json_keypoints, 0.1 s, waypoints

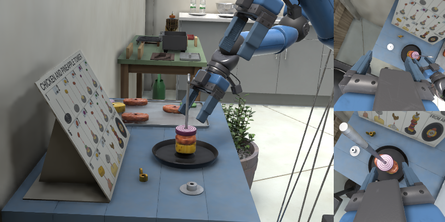R 537 89 120, 53 27 -81, 46 -89 0, 70. L 503 325 338, 46 4 -88, 10 -100 0, 94. Base. Camera 778 1197 474, -14 -94 -30, -99 14 3
{"right": {"points": [473.7, 56.8, 216.4, 516.3, 129.4, 119.7, 557.6, 48.9, 119.7]}, "left": {"points": [447.8, 320.0, 444.6, 509.1, 268.7, 338.6, 497.8, 382.1, 338.3]}, "base": [0.0, 0.0, 0.000]}

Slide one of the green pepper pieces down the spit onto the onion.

{"right": {"points": [447.5, -19.9, 217.0, 502.2, 39.3, 119.6, 526.5, -36.4, 119.7]}, "left": {"points": [448.4, 318.8, 444.9, 509.8, 267.5, 338.8, 498.5, 380.9, 338.7]}, "base": [0.7, -0.1, 0.000]}
